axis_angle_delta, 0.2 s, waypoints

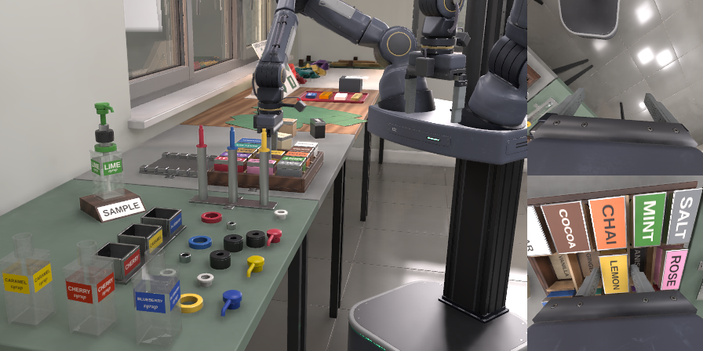R 459 -273 62, 0 0 -100, 76 65 0, 56. L 409 237 259, 0 0 -100, 0 100 0, 110. Base. Camera 1390 1040 495, -54 -79 -29, -82 57 0

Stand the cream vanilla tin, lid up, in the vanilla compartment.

right position: -0.2 -0.2 2.5; rotation: 0.07 -0.65 -0.75 0.7; gripper: 7.1
left position: 0.0 0.0 0.0
base: 0.0 0.0 0.0
